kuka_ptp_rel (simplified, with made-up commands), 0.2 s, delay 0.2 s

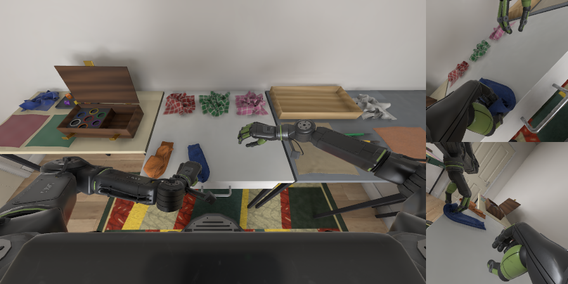R joints 52 60 -75 98 140 -36 -84, 445 -139 851, 12 48 -87, 22 85 49, 24, tips 15 27 124, 21 66 125, 4 67 125, -13 67 122, -27 68 110. L joints 50 38 -100 138 1 -91 89, 306 67 797, 8 -2 -100, -97 22 -9, 8, tips 16 -40 121, 21 -62 124, 4 -64 123, -12 -62 122, -28 -63 109. Torso joints 400. Base. Head 0 55. Camera 94 -1 1362, 57 0 -82, 0 -100 0

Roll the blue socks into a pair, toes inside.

R: GRIP(24.0)
L: PTP_REL {A1 1.91, A2 -1.28, A3 4.40, A4 -1.23, A5 11.47, A6 -1.49, A7 -1.66}
L: GRIP(11.5)
L: SET_thumb({thumb_x -0.1, thumb_y 3.0, thumb_z 0.8})
L: SET_index({index_x 0.0, index_y -1.3, index_z 0.5})
L: SET_ring({ring_x 0.0, ring_y 1.1, ring_z 0.0})
L: SET_little({little_x 0.9, little_y 0.9, little_z 0.0})
